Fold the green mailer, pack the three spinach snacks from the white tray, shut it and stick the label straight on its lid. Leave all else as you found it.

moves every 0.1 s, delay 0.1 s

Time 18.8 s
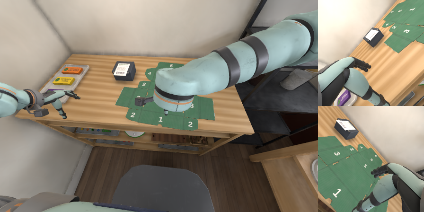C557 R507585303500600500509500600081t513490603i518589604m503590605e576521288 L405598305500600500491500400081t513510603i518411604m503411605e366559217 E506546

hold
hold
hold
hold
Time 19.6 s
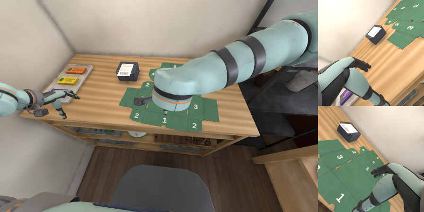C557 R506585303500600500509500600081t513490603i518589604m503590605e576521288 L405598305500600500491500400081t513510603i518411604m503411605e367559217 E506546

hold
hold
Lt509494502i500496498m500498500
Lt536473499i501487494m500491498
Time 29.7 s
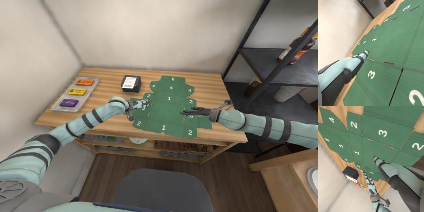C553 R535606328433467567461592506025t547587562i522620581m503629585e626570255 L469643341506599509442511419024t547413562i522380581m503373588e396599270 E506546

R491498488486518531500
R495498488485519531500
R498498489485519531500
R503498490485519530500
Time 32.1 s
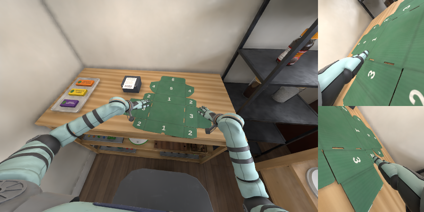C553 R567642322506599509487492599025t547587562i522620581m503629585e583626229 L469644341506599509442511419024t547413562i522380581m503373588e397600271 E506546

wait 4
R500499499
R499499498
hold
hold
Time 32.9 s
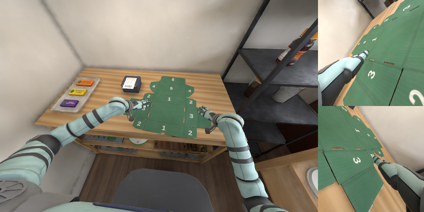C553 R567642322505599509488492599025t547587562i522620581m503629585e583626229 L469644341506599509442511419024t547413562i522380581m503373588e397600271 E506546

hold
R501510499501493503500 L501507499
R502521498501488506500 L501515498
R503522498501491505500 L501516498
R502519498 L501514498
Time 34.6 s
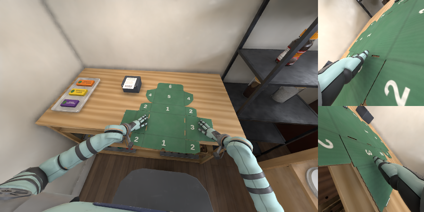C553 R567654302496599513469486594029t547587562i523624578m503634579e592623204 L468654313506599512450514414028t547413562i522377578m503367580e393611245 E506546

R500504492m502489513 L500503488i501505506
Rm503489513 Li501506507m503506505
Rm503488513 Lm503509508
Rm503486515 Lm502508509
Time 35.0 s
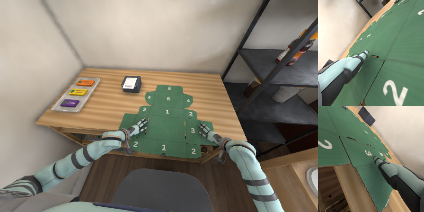C553 R567654299495599513467486593027t547587562i523622579m503633581e592622201 L468654307507599512451514414028t547413562i522377579m504368580e393611240 E506546

Ri501492508 L500501498m502508509
Rm503485515 L500491498i502507507m502508510
Ri500493508m503484516 L500480498i502507507
R501506497m503483516 L500481499i501505505m501506507
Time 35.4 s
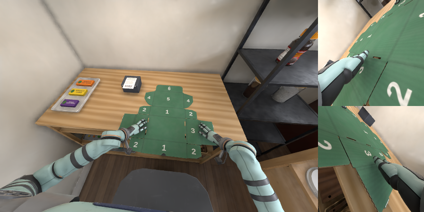C553 R567653299495599514467485593027t547587562i523621580m503632582e592622201 L468651307506599511451512414022t547413562i523382584m506373586e392611241 E506546

Ri500493508m503483517 L501488499i499498498m499498499
Ri500492509m503482517 L505493493499504501500i499495496m498496497
R501504497m503481517 L509496485499508502500i499495495m498496496
R501493497i500492509 L513497477498513502500
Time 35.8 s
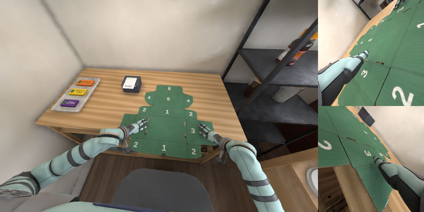C553 R567653299495599514467485593026t547587562i523621581m503631583e592622201 L469646304505599509447511416023t547413562i523381583m505373587e391610243 E506546

R501481497i500492508m503481517 L517496472497516502500m499499499
R501482498i499494506m502484513 L519496471497517503500
R501487501498499499500i500504496m500489508 L519496471497518503500
R508489511499495499500i500507492m499498502 L519496471497518502500
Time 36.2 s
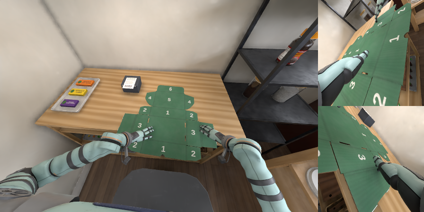C553 R567647298496599511466488593013t547587562i523613590m506613599e594621202 L476645292503600505428505431025t547413562i523379581m504371586e390608245 E506546

R515489522499490500500i500507492m498510493 L519496472497517501500
R522491534500486500500m498513490e529486539 L517497478498514501500
R525493544502484500500m498511490e524485546 L514499484499510501500
R524496549503483501500i500499500m499507493e517486549 L507503491499506501500
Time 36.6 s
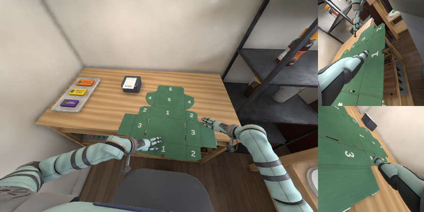C553 R574644310495599510451489586020t547587562i522618584m504621593e604617214 L484645282501600501414501449025t547413562i523379581m503371586e392609250 E506546

R521500550504484501500m500506494e507489550 L502508497
R519502550505485501500i500503497e499490551 L500511499
R517504549505484500500 L499511500
R512507545506484500500 L499511500
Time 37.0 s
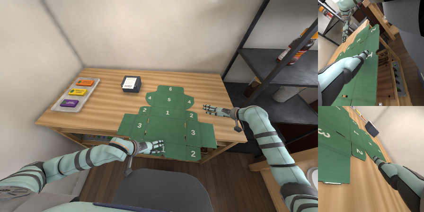C553 R583644333490599514431483571023t547587562i522618585m504628586e608611237 L485649280500600501412500452025t547413562i523379581m503371586e394610250 E506546

R506511540506486501500i500500499 L499511500
R499515530505488501500i500500499 L499507500
R492516520505489501500
R484510512504492501500i500499500 Lm500502502
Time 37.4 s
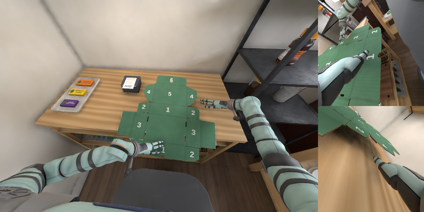C553 R585650349484597519418477553023t547587562i522618585m504629586e601606258 L485652281501600501412501453025t547413562i523379581m504370584e394610248 E506546

R477504508503496501500i500503496
R470502508502496501500 Lm499502503
R465502509502496502500 L500500499
R463502508502496502500
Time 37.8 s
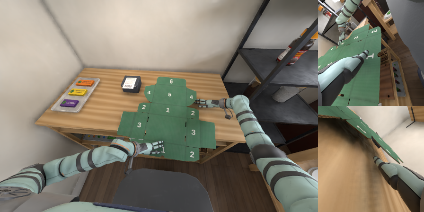C553 R574652354480596521415472545023t547587562i522618585m504629586e594605265 L485652281501600501412501452026t547413562i523379581m504370584e394610248 E506546

R463501507502497503500i500499500
R463501506502498503500i501502497 Lm499503503
R464501504502499503500 L500498499
R468500503502499503500 L500492498
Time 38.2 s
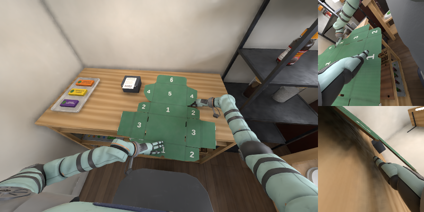C553 R557654357475594523414468540023t547587562i522617586m504629586e586607268 L485652280501600501412501452025t547413562i523379581m504371585e394611248 E506546

R474500502502499503500i500503496 L501487500500499500500
R485499501 L508486509501496498500m500501501
L516487519503493495500m501499499
L523490526505491493500m501498498
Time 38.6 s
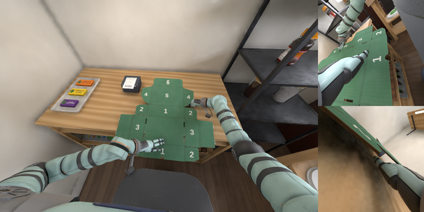C553 R548654358472593524415464539023t547587562i522618585m504629586e581608269 L488647283503600502414504449024t547413562i523379581m503373588e395611249 E506546

L526492531506490492500
L528496531506489492500
L530501530507488492500
L531504528508487492500
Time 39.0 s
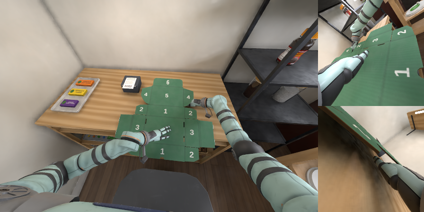C553 R548654358472593525415464539023t547587562i522618585m504629586e581608269 L499645297513598511424517437025t547413562i523379581m504371586e406618252 E506546

L528506525508488492500
L518511515505492495500
L508515506503497498500
L503516502502499499500
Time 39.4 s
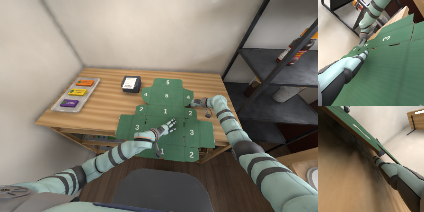C553 R548654358472593525415464539023t547587562i522618585m504629586e581608269 L509650307519596522436529429025t547413562i523379581m504371586e419624249 E506546

L500517500
L499517500
L500516500e499499503
L500511499m500504505e500499504
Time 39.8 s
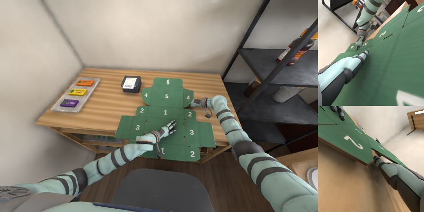C553 R548654358472593525415464539023t547587562i522618585m504629586e581608270 L510657308521595524437532429028t547413562i523377578m504368581e421625247 E506546

Lm500505506
hold
Lt500500501i500504505m500506508
R499497499 Li500505506m501506507
R495491493498498500500 Lm501508509
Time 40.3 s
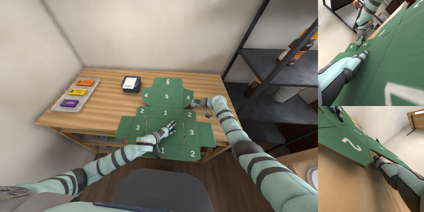C553 R548654358472593525415464539023t547587562i522618585m504629586e581608270 L510658308522594525437533429029t547413562i522376577m503367580e420625247 E506546

R491485486495495500500 Lt501501501i500506507m501509510
R489480481493495499500 Lt500500501i500507507m501508509
R490477477493495497500 Li500507508
R493475474494496495500 Lt500501500i500506507m501508509
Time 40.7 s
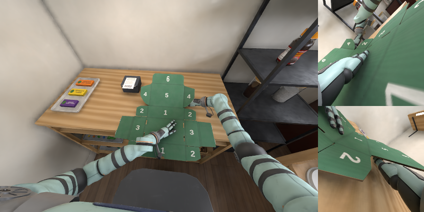C553 R545649353471594517413466537023t546587563i522618585m504629586e583609267 L510657308522594525438533429028t547413563i522377578m503368581e420625247 E506546

R495475472495497494500 Li500506507m501508509
R496479469497497496500 Lt499500500i500507508m501509510
R496484467498496497500 Lt502500500
R495491466499495498500t503499499 Lt503501500m501510511
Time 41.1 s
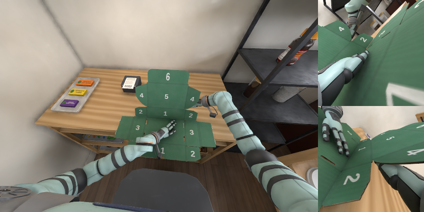C553 R543640340477597509409476534023t545588563i522618585m504629586e591610261 L510657308522594525438533429028t547413563i522377578m503368581e420625247 E506546

R495499466499494500500 Lt499499500i500508509m501510511
R496507468498495501500 Lm501511512
R496512472498496501500t503499500e501510481 Lt498499500i500509509m501511512
R497515478496496501500e498509486 Li500509510m501512513
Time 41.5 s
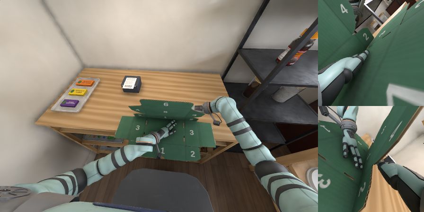C553 R541639326478597506407478528022t543588562i522618585m504629586e597613252 L510657308522594526438534430027t547413563i523378579m504369582e420625247 E506546

R497515484495497502500t504499501 L499506500t501500500i500509510m501513513
R499509492i500499500 Li500509510
R500503499t507497502i500502497 Li500509509m500512512
R501494510503500498500t508496502 Lt499500500i500509509
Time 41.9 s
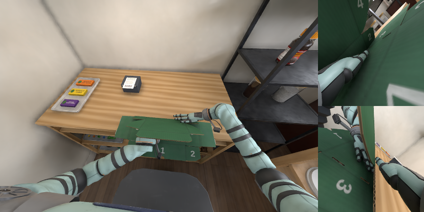C553 R540644319475597500407476527020t541590561i522618585m504629586e596616248 L510657308523594526438535430025t548413563i523379581m505371585e420625247 E506546

R503486521505501497500t508496502 Lm499512511
R504484534505501497500t507496502
R505488542504500498500t508496502 Li500508507
R507499544
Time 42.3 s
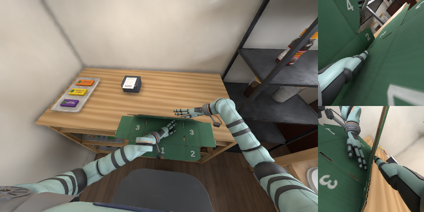C553 R541640328477597504406477527023t548587561i522618585m504629586e595613255 L510657309523594526438535430025t547413563i523379581m504371585e420625247 E506546

R512509541t503498502 L498505499i500508508
R526513526501502499500 L498493499m499513513
R541512510501503498500t496502500 L499482499i499508508
R552508498500504497500t495503499 L500482498
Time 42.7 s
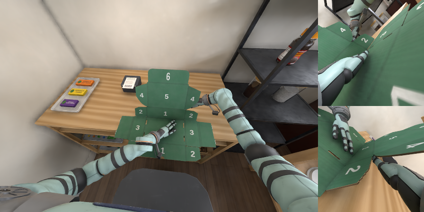C553 R548643343478597505406478527027t552584564i522618585m504629586e591606266 L510655308522594525437534430023t547413563i523382584m504373588e420625247 E506546

R556503492500504497500t495503499 L499486499498501502500i500497497m499507506
R548501491500503497500 L495487501497508503500i500493494m500495495
R535501492500502497500 L490487504496516506500i500493493m500491492
R520502489500500499500 L486484507496524508500m501491491
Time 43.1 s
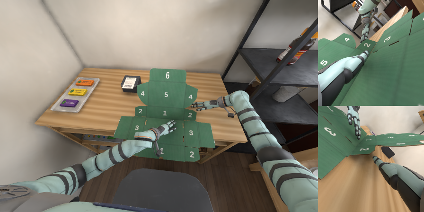C553 R570646342482598506407481531024t547587563i522618585m504629586e599604263 L509649308520596521433529432018t547413563i523383585m503383597e417623253 E506546

R509503485500497501500 L484481509495529510500i500498497m501494494
R505503483500496502500t501500500 L482479508494530511500i500498497m500496495
R504502483501496502500i500499500 L483478508494530510500i500498497
R502500489501497501500i501502497 L486480507495526508500
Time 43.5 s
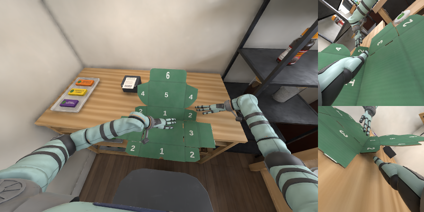C553 R577648336481598506406480529024t547587563i522618585m504629586e603605257 L502642311511599508408513463024t547413563i522381583m504373587e407603276 E506546

R501499495t501500500 L489483505496520506500
Rt499500500 L493490503497511504500
hold
Rt498501500
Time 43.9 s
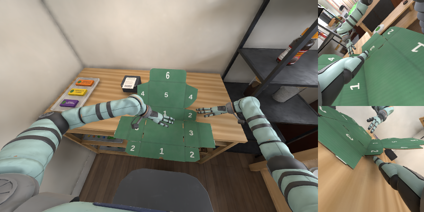C553 R578648333480598506406479526024t548587563i522618585m504629586e604605255 L497636313502600501400503492024t547413563i522381584m503371585e405588287 E506546

Rt500501500
Rt499501500
Rt501500500
R499499499t501500500 L499499499
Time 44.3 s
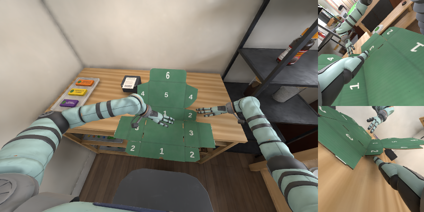C553 R578648333480598506406479526023t547587562i522618585m504629586e604605255 L497636313502600500400502492024t547413563i522381584m503371585e405588288 E506546

R498499499t499500500
Rt499500500 L499499499
hold
hold
Lt503501501i500499499
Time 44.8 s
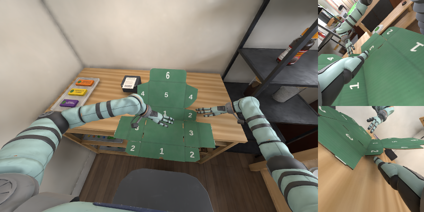C553 R577648333480598506406479526024t546587562i522618585m504629586e604605255 L497636313502600500400502492024t547413563i522381584m503371585e405588287 E506546

Ri500499500 Lt516516509i499506506m500505505
Ri500502497 Lt518540525i497517514m500517513
Ri500503496 Lt500563536i496526518m500526515
Lt464576534i497520513m500526513
Lt454562519i499513507m500520508
